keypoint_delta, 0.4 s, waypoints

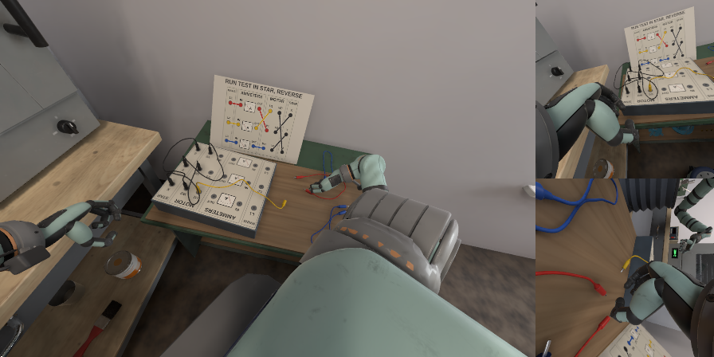R 242 545 404, -40 79 47, -77 0 -64, 11, tips 14 23 90, 14 57 91, 6 37 62. L -262 382 144, 46 88 11, 24 0 -97, 11, tips 14 -22 90, 14 -57 92, 6 -36 62. Base. Head -46 46. Camera 607, 9 79 61, 99 -11 0

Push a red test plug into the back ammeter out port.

R521509499462478506464478492t500499500i500500500m500500500 L500500500499501504501501495t500500500i500500500m500500500 B500500500 E500500
